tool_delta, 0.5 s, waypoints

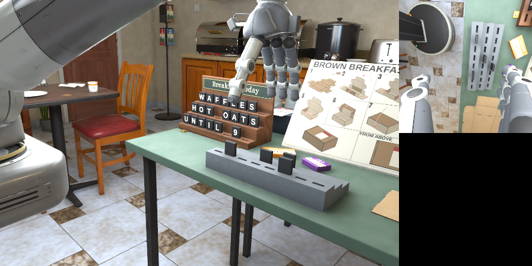R 135 115 684, -6 100 -6, 70 8 71, 152, tips 0 -93 176, 30 90 178, 0 90 178, -30 90 178. Base. Camera 340, 0 29 96, 100 -1 0

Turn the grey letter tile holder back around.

done
